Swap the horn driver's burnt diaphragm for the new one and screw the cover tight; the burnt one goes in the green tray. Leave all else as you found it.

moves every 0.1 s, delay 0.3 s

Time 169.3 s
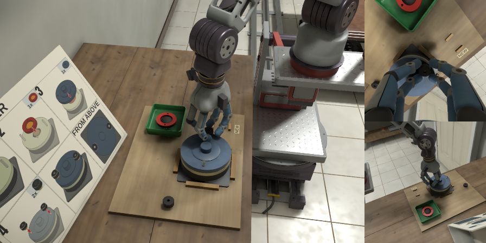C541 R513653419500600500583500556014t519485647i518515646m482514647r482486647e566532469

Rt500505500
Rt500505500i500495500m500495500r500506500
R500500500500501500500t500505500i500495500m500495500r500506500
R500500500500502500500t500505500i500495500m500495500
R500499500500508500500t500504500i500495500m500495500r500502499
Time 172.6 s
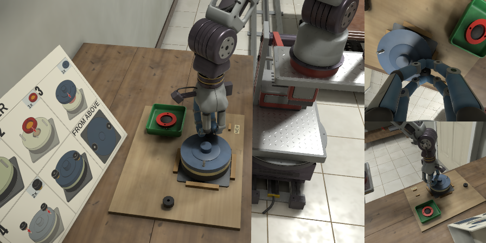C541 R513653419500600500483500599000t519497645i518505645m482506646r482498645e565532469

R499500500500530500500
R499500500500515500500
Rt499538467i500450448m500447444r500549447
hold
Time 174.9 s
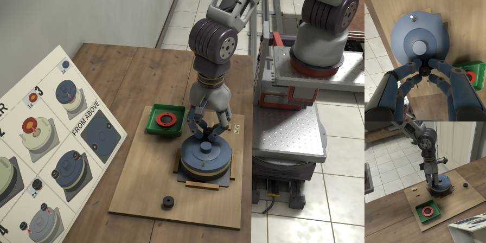C541 R513653419500600500403500522013t519486647i518515647m482514646r482485647e565532469

R500500500500439500500
R500500500500439500500
R501500500500439500500
R500500500500439499500
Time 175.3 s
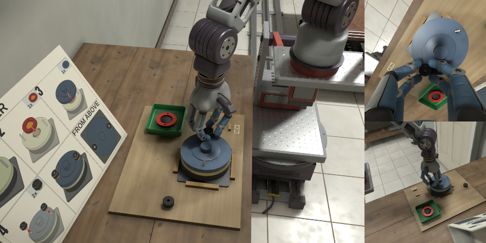C541 R513653419500600500420500440013t519486647i518515647m482514646r482485647e566532469

R500500500500439499500
R500500500499438500500
R500500500499438500500
R500500500500439500500
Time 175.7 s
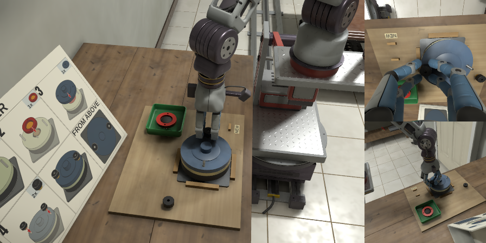C541 R513653419500600500494500400013t519486647i518515647m482514646r482485647e566532469

R500500500500439500500
R500500500500439500500
R500500500500439500500
R500500500500438500500
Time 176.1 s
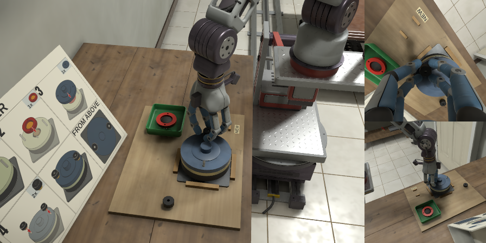C541 R513653419500600500572500431013t519486647i518515647m482514646r482485647e565532469

R500500500499441500500
R500500500499454500500
R500500500500470500500
R500500500500485500500
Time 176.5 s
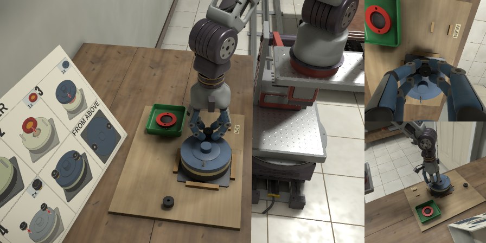C541 R513653419500600500599500511013t519486647i518515647m482514646r482485647e566532469

hold
hold
hold
Rt500503500i500496500m500497500r500504500
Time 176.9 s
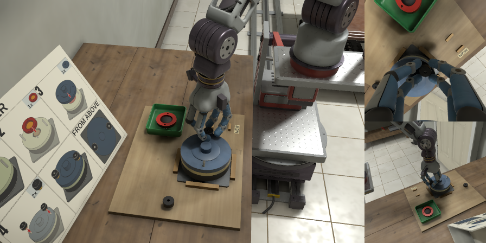C541 R513653419500600500583500556013t519486647i518515647m482514646r482485647e565532469

R500499500t500505500i500494500m500495500r500505500
Rr500505500
Rt500505500i500494500m500495500r500505500
Rt500505500i500494500m500495500r500505500
R500500500500502500500t500505500m500495500r500505500
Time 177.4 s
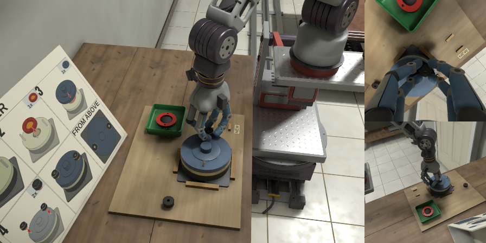C541 R513653419500600500583500556008t519488647i518512647m482513647r482488647e566532469

R500500500500508500500t500501500i500497499m500498499r500502499
R500500500501517500500t500505498i500492496m500494497r500507497
R500500500501535500500m500494497
R500500500500551500500m500494498
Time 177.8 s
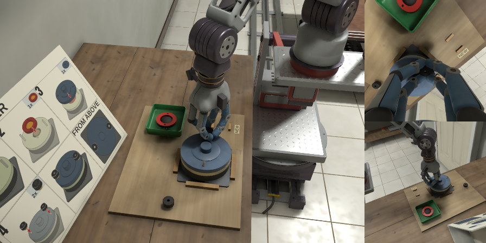C541 R513653419500600500583500555000t519493647i518507648m482508647r482492647e566532469

R500500500500559500500t500512494i500482491m500483492r500516492
R500500500500561500500t500529481i500460470m500461472r500538472
R500500500501562500500t500541465i500448445m500448447r500551447
R500500500501562500500t499542462i500447440m500447442r500551442
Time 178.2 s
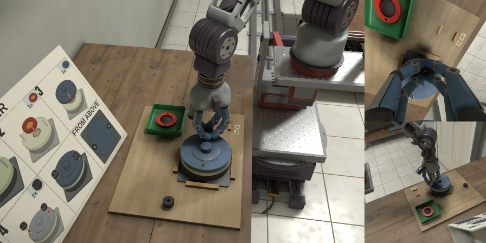C541 R513653419500600500599500513000t519494647i518506647m482507646r482494646e566532469

R500500500500561500500
R500500501500561500500r500550443
R500499500500561500500t500540464r500550444
R500500500501562500500t500540465
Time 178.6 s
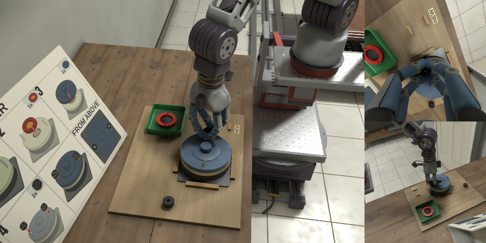C541 R513653419500600500574500433000t519496645i518504646m482506646r482497645e565532469

R500500500501562500500
R500500500500561500500
R500500500500561500500
R500500500500562500500
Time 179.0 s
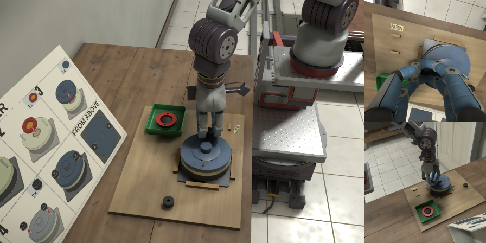C541 R513653419500600500497500400000t519497645i518505646m482506646r482498645e565532469

R500500500501562500500
R500500500501561500500
R500500500501561500500
R500500500500562501500
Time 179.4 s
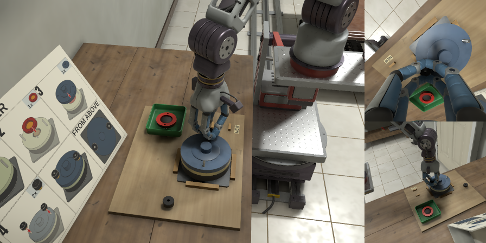C541 R513653419500600500422500438000t519497645i518505646m482506646r482498645e565532469

R500500500500562501500
R500500500500561500500
R500500500501561500500
R500500500501561500500
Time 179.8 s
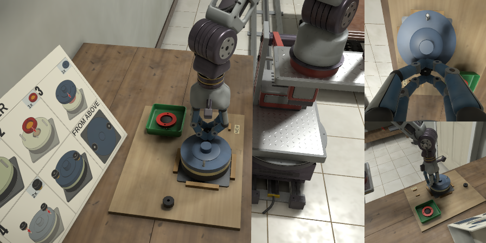C541 R513653419500600500402500520000t519497645i518505646m482506646r482498645e565532469

R500500500500562500500
R500500500500562500500
R500500500501561500500
R500500500501559500500
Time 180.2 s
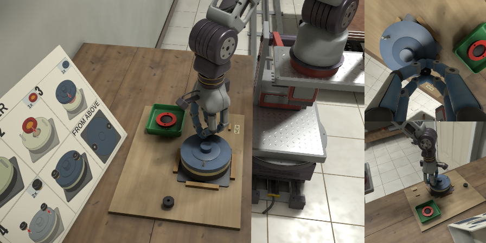C541 R513653419500600500452500588000t519497645i518505646m482506646r482498645e565532469

R500500500500546500500t499538467i500448444m500448446r500548448
R500500500500530500500t499535474i500451454m500452456r500545458
R499500500500515500500t500531479i500455463m500456464r500540466
Rt500530478i500452455m500452457r500544459
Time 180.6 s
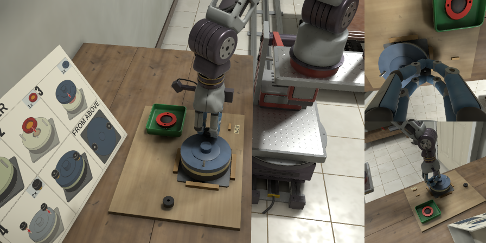C541 R513653419500600500535500594000t519497645i518505646m482506646r482498645e565532469

Rt499532473i500449446m500449449r500547451
Rt499535468i500446437m500447442r500550444
Rt499535469i500446438m500448443r500549445
Rt499524481i500455458m500457462r500540464
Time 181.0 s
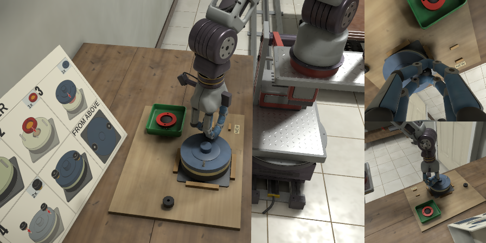C541 R513653419500600500560500580000t519500643i518505647m482506646r482498645e565532469

R499500500500498500500t499499498i500484488m500485490r500511491
R499500500500492500500t499480504i500511498m500512500r500485501
R499499500500482500500t499478505i500514499m500515501r500481502
R499499500500464501500t500482505r500483503
R500500500500448500500r500489502
R501501500500440500500r500496501
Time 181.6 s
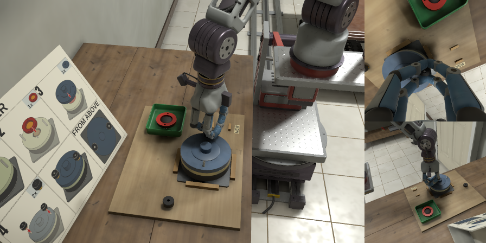C541 R513654419501600500556500583000t519497642i518508646m482508645r482496644e565532469

R500500500499439500500m500501500
R500500500499438500500
R500500501500438500500
R501501504500438500500
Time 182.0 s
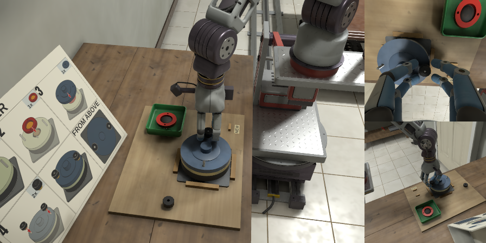C541 R513653419500600500495500600025t519479647i518520646m482521647r482479647e565532469

R502500507500438499500
R499501509500438499500
R497501509499440500500
R495501507499454500500
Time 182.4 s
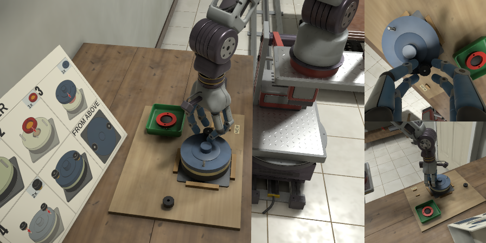C541 R513653419500600500420500560026t519479647i518521646m482521647r482479647e566532469

R496500504500470500500
R497500501500485500500
hold
hold
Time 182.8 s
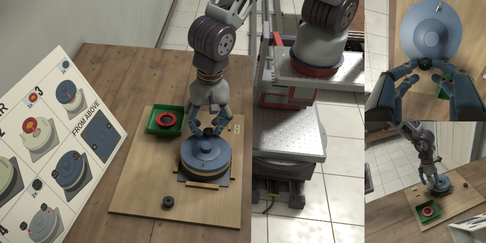C541 R512654423500600500401500485026t519479647i518521646m482521647r482479647e565531471

hold
Rt500503500i500497500m500497500r500504500
R501500499t500505500i500496500m500495500r500506500
Ri500495500
Rt500499500i500500501m500495500r500505500
